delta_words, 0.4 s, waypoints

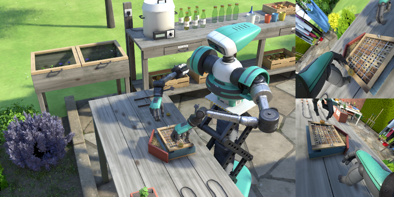R 41 1186 1709, 20 97 -16, -47 -5 -88, 42, tips 15 18 124, 24 76 126, 6 75 125, -10 40 67, -21 39 60. L 145 1133 1411, -1 100 1, 100 1 -6, 40, tips 15 -19 124, 24 -74 126, 7 -74 125, -10 -40 66, -21 -39 59. Base. Camera 1263, -2 52 86, 100 4 0

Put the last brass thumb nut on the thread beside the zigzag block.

R right 18 down 23 away 82 tipaway 4 ccw 24 tipleft 7 close 1t500499500i500500499m500500500r499500499l500500500 L right 0 close 1t500500500i500500500m500500500r500500500l499500499 B500500500
